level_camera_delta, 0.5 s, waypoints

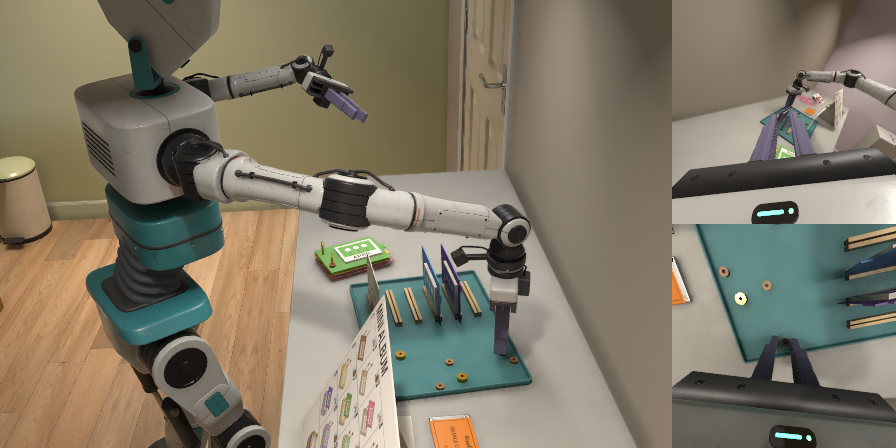R 266 907 1128, 0 100 0, 23 0 97, 25. L 15 642 1692, 51 20 -84, -69 -48 -54, 22. Base. Camera 1761, -3 49 87, 100 6 0

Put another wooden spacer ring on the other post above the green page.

R499517503500500500475 L500500500 B500500500
